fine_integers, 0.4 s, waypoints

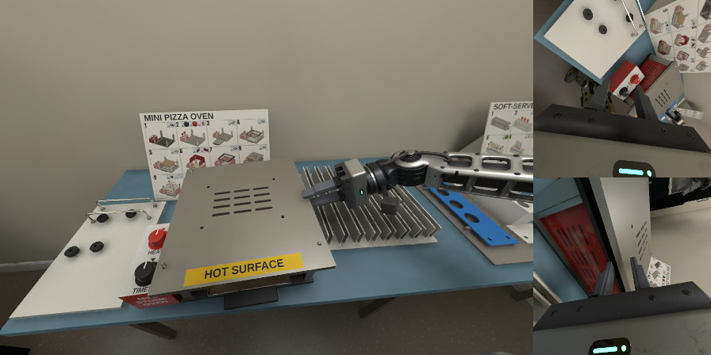R 384 -151 1030, 10 90 -42, 1 43 90, 30. L 323 415 1135, 31 -40 -86, 48 -72 50, 43. Base. Head -8 42. Camera 123 -12 1346, 74 -10 -67, -14 -99 0
38373,-15075,103034,907,25825,16371,2974,32310,41481,113469,25191,7725,2489,4258,0,0,0,-1397,7329

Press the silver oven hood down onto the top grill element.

38203,-14849,103834,914,25785,16413,2374,32330,41427,113471,25273,7623,2455,4258,-45,-3,1,-1381,7299
